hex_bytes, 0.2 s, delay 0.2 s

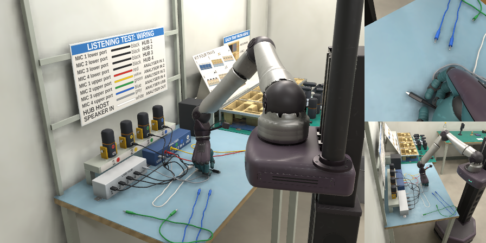R 88 726 1333, 27 93 24, -32 32 -89, 6, tips 18 32 106, 18 62 108, 7 43 75, -10 40 66, -21 39 60. Base. Camera 729, -2 35 94, 100 4 0

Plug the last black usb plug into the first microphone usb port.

8058048007F9802806F0D8008008007F4807803800800800800800800800800800800800800
